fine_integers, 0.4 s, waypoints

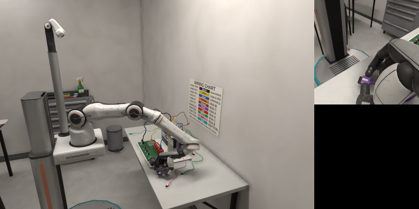R 499 -241 17, -46 -19 -87, -49 87 7, 7, tips 25 45 154, 25 84 156, 9 63 89, -14 59 80, -31 59 73. Base. Camera 121 -1241 814, 33 90 -29, 94 -35 -1
49945,-24131,1663,6969,-25323,826,697,2477,4509,15383,2546,8392,15588,943,6281,8925,-1437,5874,8004,-3102,5926,7252,0,0,0

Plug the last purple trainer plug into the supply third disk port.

52265,-23088,9096,6832,-26180,711,0,2605,5514,15018,2688,7497,15170,941,6284,8912,-1431,6056,7937,-3039,5915,7227,4,-3,0
